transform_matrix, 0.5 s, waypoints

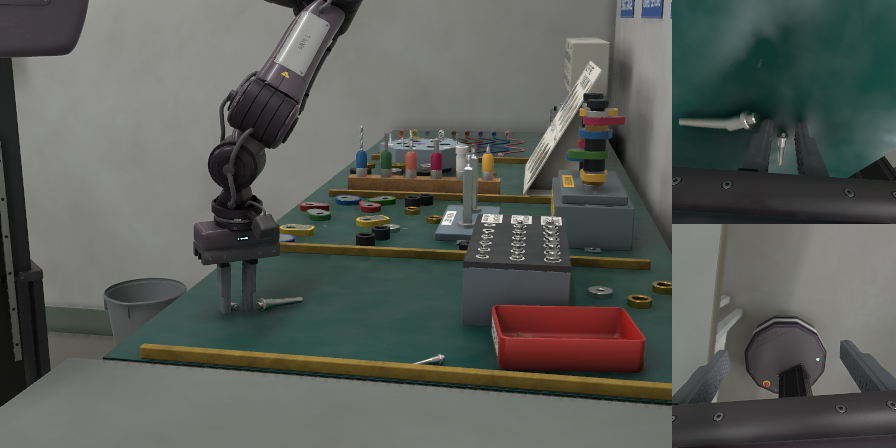R 404 -215 1004, 0 0 -100, -41 -91 0, 110. L 272 271 919, -12 1 -99, -11 -99 0, 22. Base. Camera 1348 -226 1311, -83 51 -23, 53 85 -1
right matrix: 0.910 -0.414 -0.003 0.404 -0.414 -0.910 -0.001 -0.215 -0.002 0.003 -1.000 1.004; gripper: 0.110
left matrix: 0.987 -0.110 -0.121 0.272 -0.110 -0.994 0.009 0.271 -0.121 0.004 -0.993 0.919; gripper: 0.022
base: 0.000 0.000 0.000

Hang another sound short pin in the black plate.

right matrix: 0.910 -0.414 -0.003 0.404 -0.414 -0.910 -0.002 -0.215 -0.003 0.003 -1.000 1.004
left matrix: 0.987 -0.110 -0.120 0.273 -0.109 -0.994 0.013 0.271 -0.120 0.001 -0.993 0.920; gripper: 0.000
